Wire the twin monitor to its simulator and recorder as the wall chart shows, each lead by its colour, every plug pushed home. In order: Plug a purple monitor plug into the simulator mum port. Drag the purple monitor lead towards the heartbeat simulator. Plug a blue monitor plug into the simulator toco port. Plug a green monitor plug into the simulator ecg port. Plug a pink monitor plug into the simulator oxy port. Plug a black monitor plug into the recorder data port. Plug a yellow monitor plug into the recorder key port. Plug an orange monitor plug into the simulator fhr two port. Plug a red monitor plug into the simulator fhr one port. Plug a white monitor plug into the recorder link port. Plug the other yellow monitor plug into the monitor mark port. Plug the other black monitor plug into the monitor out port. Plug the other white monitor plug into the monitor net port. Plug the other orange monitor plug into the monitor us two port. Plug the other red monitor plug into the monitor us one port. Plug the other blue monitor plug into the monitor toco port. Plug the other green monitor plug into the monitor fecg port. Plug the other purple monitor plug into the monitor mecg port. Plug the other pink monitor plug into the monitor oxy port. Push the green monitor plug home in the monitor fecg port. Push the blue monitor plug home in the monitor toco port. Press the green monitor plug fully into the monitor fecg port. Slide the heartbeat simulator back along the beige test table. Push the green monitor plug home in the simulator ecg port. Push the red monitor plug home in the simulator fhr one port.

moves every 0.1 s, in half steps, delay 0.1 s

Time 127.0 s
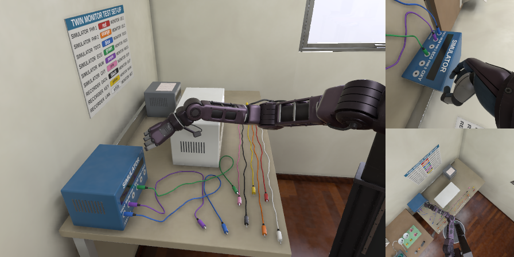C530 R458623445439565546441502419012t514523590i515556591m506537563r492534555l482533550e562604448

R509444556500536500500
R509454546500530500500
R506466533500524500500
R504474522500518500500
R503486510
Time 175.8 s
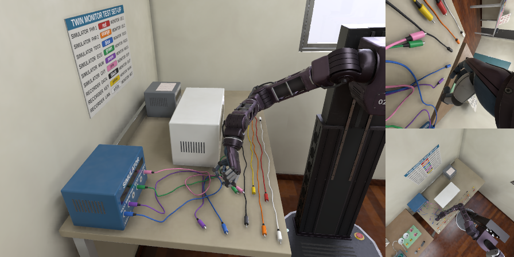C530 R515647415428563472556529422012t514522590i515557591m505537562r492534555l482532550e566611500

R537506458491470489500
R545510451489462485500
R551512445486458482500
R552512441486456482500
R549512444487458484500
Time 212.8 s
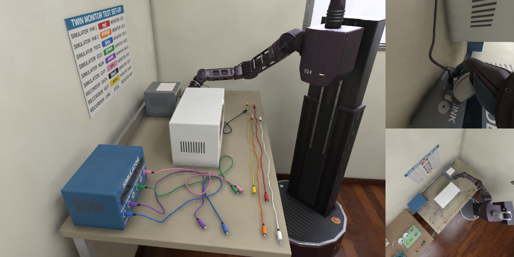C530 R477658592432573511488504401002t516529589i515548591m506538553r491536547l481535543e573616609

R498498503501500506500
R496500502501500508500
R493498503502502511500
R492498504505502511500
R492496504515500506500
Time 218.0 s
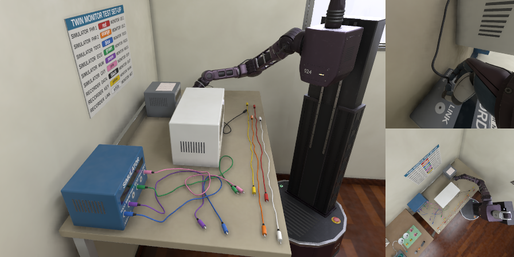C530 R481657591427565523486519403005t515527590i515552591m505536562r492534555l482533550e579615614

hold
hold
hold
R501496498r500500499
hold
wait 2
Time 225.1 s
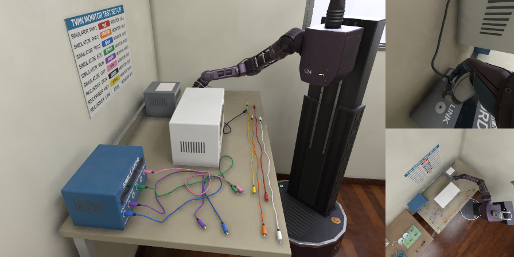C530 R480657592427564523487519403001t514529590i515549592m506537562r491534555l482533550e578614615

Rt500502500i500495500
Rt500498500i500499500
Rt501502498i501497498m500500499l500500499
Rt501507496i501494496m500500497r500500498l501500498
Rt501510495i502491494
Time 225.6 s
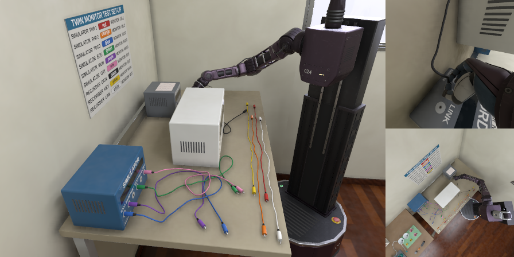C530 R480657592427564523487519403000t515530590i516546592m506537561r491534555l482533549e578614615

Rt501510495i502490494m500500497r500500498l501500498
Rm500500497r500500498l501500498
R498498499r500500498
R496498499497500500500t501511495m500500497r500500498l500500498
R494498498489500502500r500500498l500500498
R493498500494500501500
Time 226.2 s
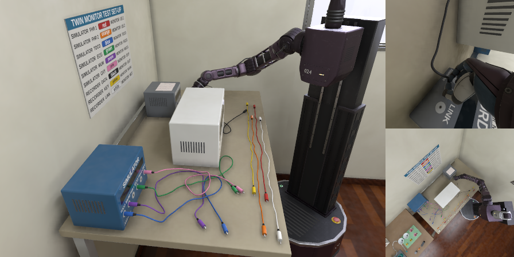C530 R480657592427565522487517402000t515530590i516546592m506537556r492534551l482533546e578614614

R490498500513500499500m500500498r500500498l500500498e487482505
R488498499e484480506
R488498499494500501500
R487498501486500502500m500501498r500501499l500501499
R487500501499500502500
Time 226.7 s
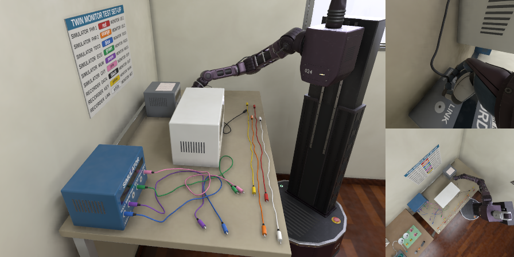C530 R479657592427565521487516402000t516530590i516546591m506537554r492533549l482533544e577613615

R488498499507500500500
R493498500507502500500
R497498498r500501499l500501499
R500498497
R501500498
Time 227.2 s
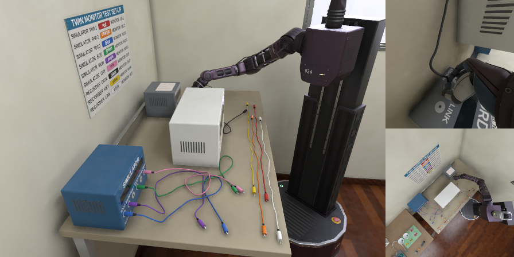C530 R479657592427564523486519403000t516530591i516546591m506538552r492535548l482534543e577612615

hold
Rr499501499
R500498497
hold
hold
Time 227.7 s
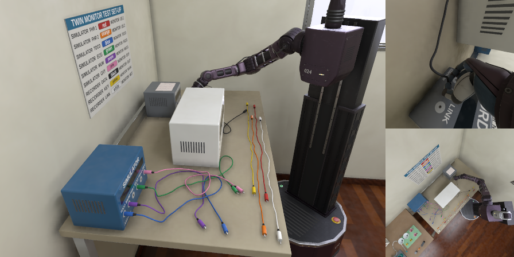C530 R479657591427564523486519403000t516530591i516546592m506538552r491536547l482535542e577612616

R502498501
Rt499507496i501494496m500499503r500500501l500500502
Rt499501498i500501499m500498506r500499503l500499503
R503496500t499497500i499506500m500497507r501498507l500499505
R503486500t499496500i499506500m500499506r500499504
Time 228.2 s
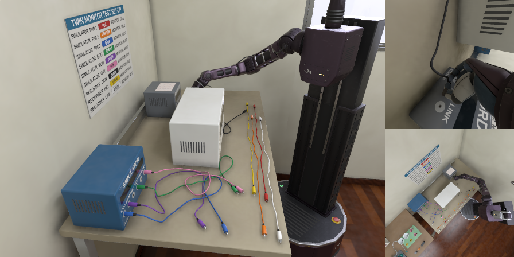C530 R480657592427564523486519403000t515530590i516547591m506536557r491535549l481534545e577612616

R506472499i499505500m499501505
R512460496r500500502l501500501
R519454494l501500501
R523458495i500499500l500500501
R523468495r500500502l500500501
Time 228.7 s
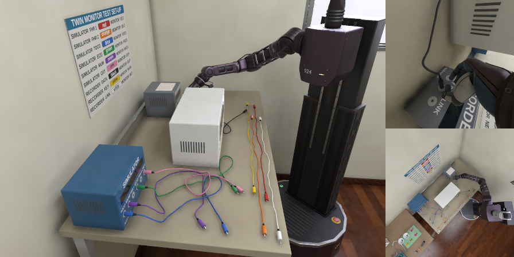C530 R482648592427564523486519403006t515526590i515553591m505537563r492534554l482534548e580608620

R513482495
R504494498
hold
hold
R490516497i500501500l500499501
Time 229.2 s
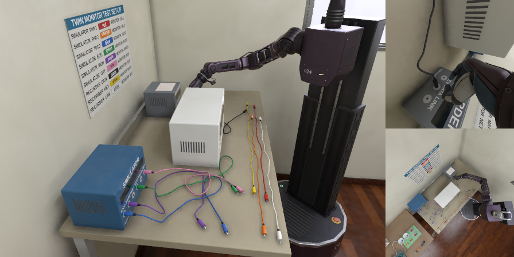C530 R485645591427564523486519403006t515526590i515552591m505537563r492534556l482534549e582608621

R480532498500498500500
R477540498
R481540499l501500500
R491536499
R500528497
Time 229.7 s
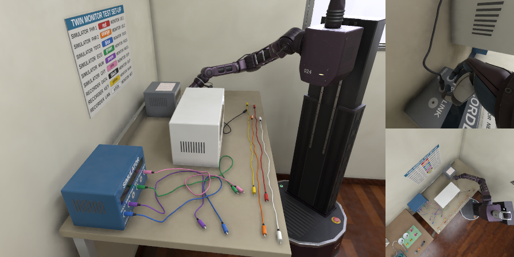C530 R480654591427564522487519403006t515526590i515553592m505537563r492534556l482533550e577611617

R502516497
hold
hold
hold
Rt500504500i500495500
hold
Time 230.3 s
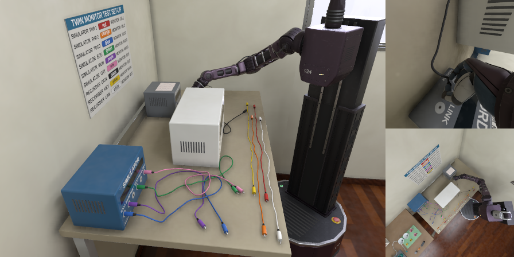C530 R480657591427564522487519403005t515527590i515553592m505537563r492534556l482533550e577612616

Ri500495500
Rt500502500i501495500
Rt500502500i501495500
Rt500503500i501495500
Rt500501499i500498499
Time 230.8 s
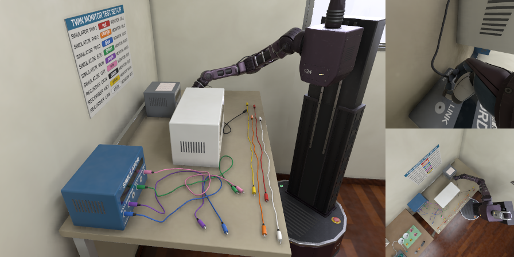C530 R480657591427564522487519403000t515530591i516546593m505537563r492534556l482533550e577612616

Rt501506497i501493496m500500498r500500498l500500499
Rt501510494i502490493m500500497l500500498
Rt501511494i502489493r500500497
Rm500500497l501500498
R497498500498500499500r500500498l501500498
R494498501496500499500m500500497r500500498
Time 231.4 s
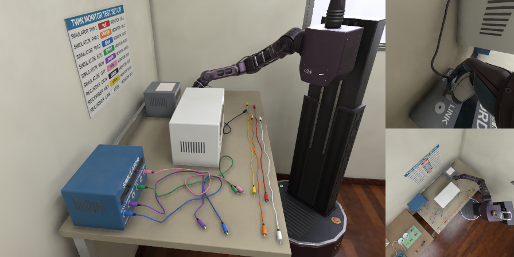C530 R480657591427564522487519403000t515530591i516546592m505537559r492534553l483533547e577612616

R492498501489500502500r500500498l500500498
R490498500494500501500m500500497r500500498l500500498
R490500500513500499500
R488500499m500500498r500500498l500501498e484480506
R488498499493500503500m500500498r500501498
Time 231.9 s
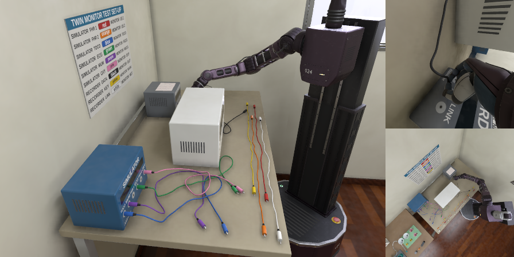C530 R480657592427565523487520403000t515530590i516546592m505537555r492534550l482533545e576610616

R487498501485500504500
R486500502499500502500
R487498501510502500500m500501499r500501499l500501499
R491498499
R494498498503500500500
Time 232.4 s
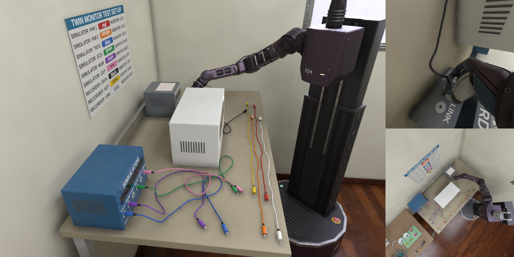C530 R479657592427565522487518403000t516530590i516546592m505537553r492535548l482535543e576610616

R501500498
hold
hold
R501498498
hold
hold
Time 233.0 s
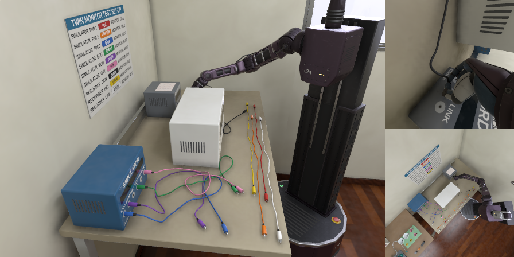C530 R479657592427565522487519403000t515530591i516546592m505538553r492535547l482535542e576610617

R500498500t500510495i501490494m500500501l500500501
R502498501t500505497i501497497m500499504r499500503l501498502
Rt499499499i498503499m500500506r500499507l500499504
R503498500t499496500i496507500m500499508l500499504
R503486500t499495500i497507500r500500503l500499503
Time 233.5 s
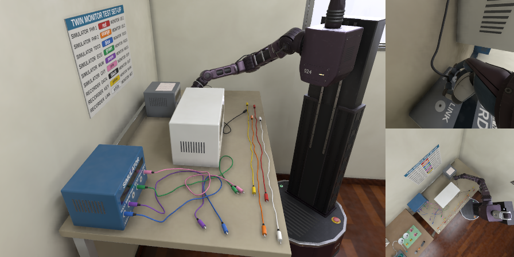C530 R479657592427565522487519403000t515530590i516548591m505537557r492534552l482534546e576610617

R504472498i499504500r500500502l500500501
R511458495t500499500l500500501
R519454494l500499502
R523458495
R522468496l500500501
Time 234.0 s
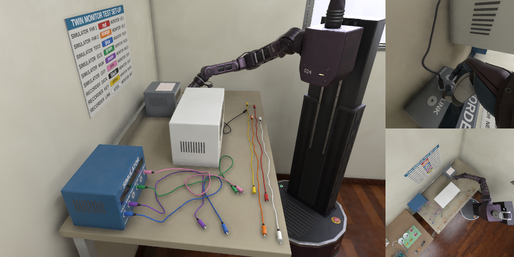C530 R482648592427565522487519403006t514526590i515553591m505536562r492534555l482532549e579606621

R514482498l500501501
R505494496
hold
hold
R488508499494500501500t500498500i500501500
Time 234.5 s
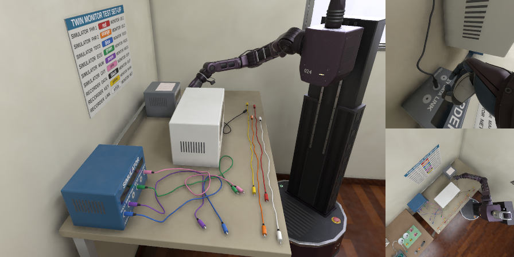C530 R484645591427565522487519403006t514527590i515553591m505536562r492534555l482533550e581605622

R476518503487500501500
R465528505480502501500
R463532503480502501500
R473532500486500500500
R487528498493500500500
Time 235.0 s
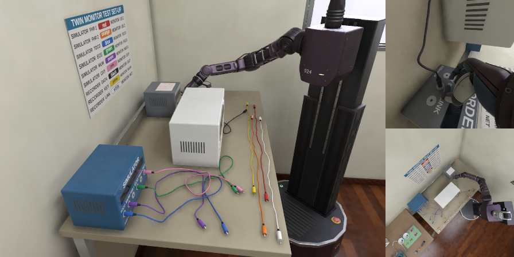C530 R477652592427567514486506401008t514525590i515554592m505536562r492534555l482533550e575611615

R500526497
R502522497
hold
R501502498
hold
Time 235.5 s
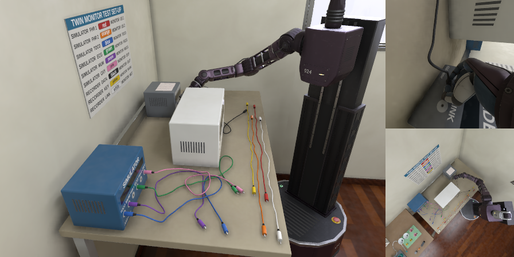C530 R476657592427568513486504401008t514525590i515554592m505536562r492534555l482533550e574613613

hold
Rt500505500i500495500
hold
Ri500495500
Rt500498500i500499500
Rt501505497i502492496m500500499r500500499l501500499
Rt502513492i503486490m500500497r500500497l501500498
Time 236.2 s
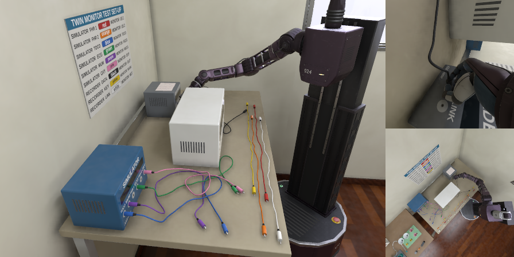C530 R476657592427568513486504401003t514528590i515550592m505536562r492534555l482533550e574613613

Rt503519489i504482487
Rm500500497l500500498
Rt503519489i504481487m500500497r500500498l500500498
Rr500500498
Rt503519488m500500497r500500498l501500498
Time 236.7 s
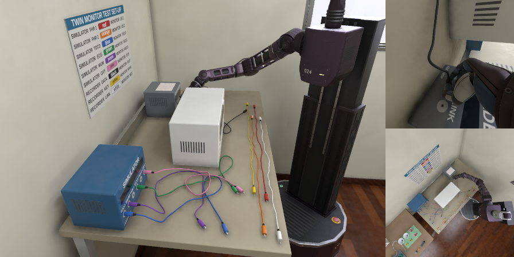C530 R476657592427568513486504401002t514528590i515549592m505536557r492534551l482533547e574613613

hold
R497498500m500500498r500500498l500500498
R493498503
R490498503m500501498r500500498
R488498504502500501500
R488498504516500499500
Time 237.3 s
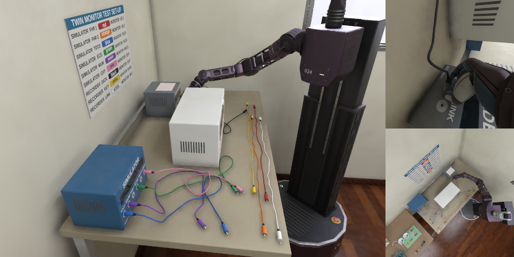C530 R476657592427568513487504401002t515528590i515549592m505537553r492534548l482533544e573613612

R489500502530502496500r499501499l500501499
R492500501538502495500e477454518
R492500501539500493500
R492500501539500493500
R490500503534500497500
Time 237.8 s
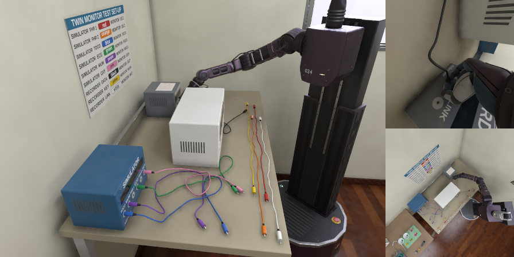C530 R475657592430565530488531406003t518528590i515549591m505537553r491535547l482534543e568604615

R491500506507500500500
R491498506480502503500
R490498507467502506500
R490500507463502508500
R489500509461502507500
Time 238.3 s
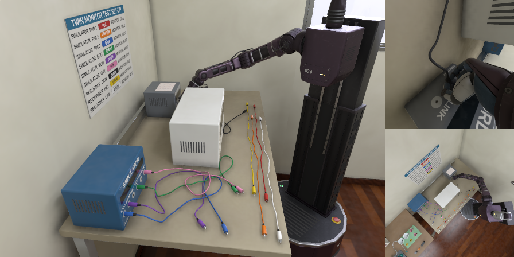C530 R475657592429566526487525404003t517528590i515549591m505537553r491535547l482534543e570606615

R488500506467502506500
R487500505493500503500
R486500502514500500500
R487500505504502501500
R487500505482502504500
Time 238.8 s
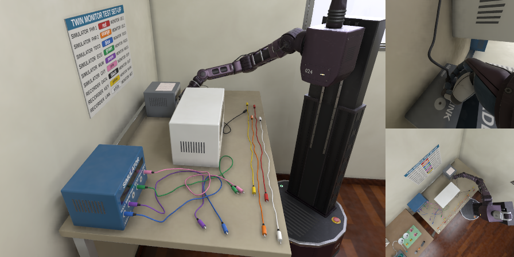C530 R474657592428567519487514402002t518529589i515550591m505537553r491535547l482534543e571609614

R490500503480502503500
R494502501
R497502500
R501502498
hold
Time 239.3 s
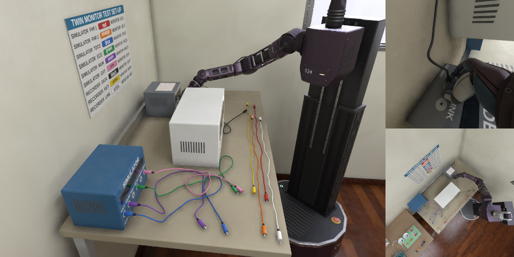C530 R475657592427568513486504401002t517529589i515550592m505537553r491535547l482534543e572611613

hold
Rt500515492i503484490r500501500l500501500
Rt500505498i501494498
R500502500t500499500i500501500r500499500l500499500
Rt500497500i499503500r500499500l500499500
Rt500495500i499505500
